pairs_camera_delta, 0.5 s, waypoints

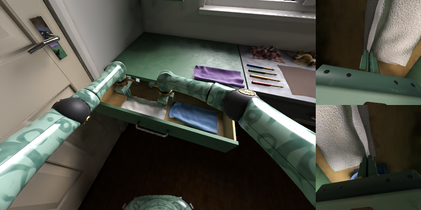R 41 -7 675, 2 50 87, 32 -82 47, 2. L -187 -64 720, 7 51 86, -31 83 -47, 2. Base. Head 0 52. Camera 1194, 0 -61 -79

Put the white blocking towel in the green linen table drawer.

R: position x=+0 y=-1 z=+1 rotation rx=-0.6 ry=-0.4 rz=+0.1 grip=+20 | L: position x=+1 y=-2 z=+0 rotation rx=-0.3 ry=-0.5 rz=+0.1 grip=+20 | base forward=-1 left=+0 turn_left=+0.0
